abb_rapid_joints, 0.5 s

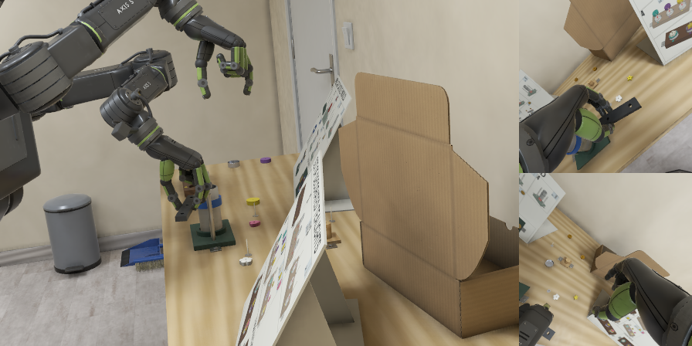R joints 108 18 -75 73 73 -91 38, 583 -60 351, -1 -10 -99, 97 22 -3, 39, tips 15 10 125, 15 83 125, 6 44 74, -10 41 66, -22 39 59. L joints 97 12 -97 105 58 -88 100, 474 -32 132, 1 -1 -100, -100 -8 -1, 17, tips 15 -29 124, 24 -62 126, 6 -62 125, -10 -42 56, -22 -41 51. Torso joints 390. Base. Camera 829 -1318 525, -15 95 -25, 99 13 -10
T_ROB_R: MoveAbsJ [108.1,17.5,-75.1,72.6,72.9,-91.4,38.5], vmax, fine, tool0;
T_ROB_R: g_MoveTo 38.8;
T_ROB_R: Set_thumb [15.0,9.7,124.7];
T_ROB_R: Set_index [14.9,83.3,125.4];
T_ROB_R: Set_middle [6.2,43.8,74.1];
T_ROB_R: Set_ring [-9.8,40.6,65.9];
T_ROB_R: Set_little [-21.7,39.5,59.4];
T_ROB_L: MoveAbsJ [96.7,12.4,-97.2,104.9,57.5,-87.7,99.9], vmax, fine, tool0;
T_ROB_L: g_MoveTo 17.3;
T_ROB_L: Set_thumb [14.7,-29.5,124.1];
T_ROB_L: Set_index [24.2,-61.6,125.5];
T_ROB_L: Set_middle [6.4,-62.1,125.3];
T_ROB_L: Set_ring [-10.5,-41.9,56.1];
T_ROB_L: Set_little [-21.8,-41.3,50.8];
Set_torso [389.7];
Set_base [0.0,0.0,0.0];

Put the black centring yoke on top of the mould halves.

T_ROB_R: MoveAbsJ [108.2,17.4,-75.2,72.4,72.9,-91.4,38.4], vmax, fine, tool0;
T_ROB_R: g_MoveTo 39.0;
T_ROB_R: Set_thumb [14.8,9.6,124.8];
T_ROB_R: Set_index [15.0,83.8,125.4];
T_ROB_R: Set_middle [6.3,43.9,74.2];
T_ROB_R: Set_ring [-9.8,40.5,65.7];
T_ROB_R: Set_little [-21.3,39.4,58.8];
T_ROB_L: MoveAbsJ [104.5,31.0,-92.9,116.5,65.9,-93.0,97.3], vmax, fine, tool0;
T_ROB_L: g_MoveTo 2.8;
T_ROB_L: Set_thumb [15.9,-42.2,120.4];
T_ROB_L: Set_index [23.1,-54.8,123.5];
T_ROB_L: Set_middle [6.0,-56.1,123.0];
T_ROB_L: Set_ring [-10.5,-41.8,55.8];
T_ROB_L: Set_little [-21.3,-41.4,50.6];
Set_base [-0.2,-0.1,0.0];
